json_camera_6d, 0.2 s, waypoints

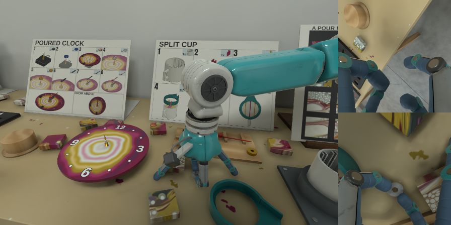R 61 141 366, 1 90 44, -8 -44 89, 16, tips 0 -15 111, 88 0 115, 0 15 111, -86 0 117. L -393 70 186, -20 56 81, 88 46 -10, 32, tips 0 26 122, 19 0 91, 0 -20 123, -19 0 91. Base. Head -34 27. Camera 1152, 0 -89 -45
{"right": {"position": [0.061, 0.141, 0.366], "rotation": [-0.997, 0.043, -0.062, -0.075, -0.442, 0.894], "gripper": 0.016, "thumb": [0.000, -0.015, 0.111], "index": [0.088, 0.000, 0.115], "middle": [0.000, 0.015, 0.111], "ring": [-0.086, 0.000, 0.117]}, "left": {"position": [-0.393, 0.070, 0.186], "rotation": [0.425, -0.691, 0.585, 0.883, 0.459, -0.100], "gripper": 0.032, "thumb": [0.000, 0.026, 0.122], "index": [0.019, 0.000, 0.091], "middle": [0.000, -0.020, 0.123], "ring": [-0.019, 0.000, 0.091]}, "base": [0.000, 0.000, 0.000], "head": [-0.585, 0.471]}

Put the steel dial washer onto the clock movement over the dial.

{"right": {"position": [0.059, 0.108, 0.351], "rotation": [-0.997, 0.040, -0.064, -0.075, -0.454, 0.888], "gripper": 0.001, "thumb": [0.000, -0.011, 0.109], "index": [0.086, 0.000, 0.117], "middle": [0.000, 0.010, 0.108], "ring": [-0.085, 0.000, 0.117]}, "left": {"position": [-0.393, 0.070, 0.186], "rotation": [0.425, -0.691, 0.585, 0.883, 0.459, -0.100], "gripper": 0.032, "thumb": [0.000, 0.025, 0.122], "index": [0.020, 0.000, 0.091], "middle": [0.000, -0.020, 0.122], "ring": [-0.020, 0.000, 0.091]}, "base": [0.000, 0.000, 0.000], "head": [-0.584, 0.471]}
